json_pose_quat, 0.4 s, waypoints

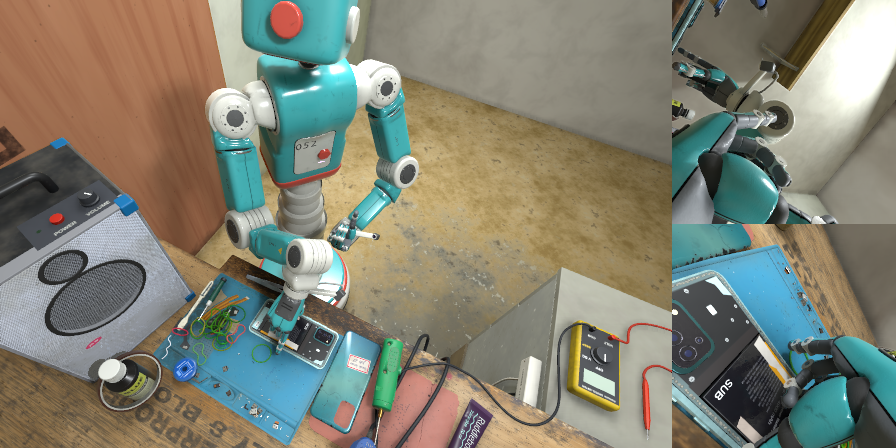R 393 -173 19, -3 -3 -100, 62 -78 0, 58, tips 10 -16 78, 14 76 79, 4 27 66, -7 27 63, -13 25 40. L 274 2 93, 6 6 100, -71 71 0, 50, tips 10 8 79, 15 -81 77, 4 -25 69, -7 -26 70, -16 -51 72. Camera 601 -220 651, -50 29 -81, 41 91 7
{"right": {"position": [0.393, -0.173, 0.019], "rotation": [0.009, 0.944, 0.329, -0.021], "gripper": 0.058, "thumb": [0.010, -0.016, 0.078], "index": [0.014, 0.076, 0.079], "middle": [0.004, 0.027, 0.066], "ring": [-0.007, 0.027, 0.063], "little": [-0.013, 0.025, 0.040]}, "left": {"position": [0.274, 0.002, 0.093], "rotation": [0.923, -0.017, 0.042, 0.382], "gripper": 0.050, "thumb": [0.010, 0.008, 0.079], "index": [0.015, -0.081, 0.077], "middle": [0.004, -0.025, 0.069], "ring": [-0.007, -0.026, 0.070], "little": [-0.016, -0.051, 0.072]}}

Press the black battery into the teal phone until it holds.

{"right": {"position": [0.400, -0.167, 0.017], "rotation": [0.001, 0.943, 0.333, 0.000], "gripper": 0.059, "index": [0.015, 0.078, 0.078], "middle": [0.004, 0.028, 0.071], "ring": [-0.007, 0.028, 0.068]}, "left": {"index": [0.015, -0.081, 0.075], "ring": [-0.007, -0.025, 0.070]}}
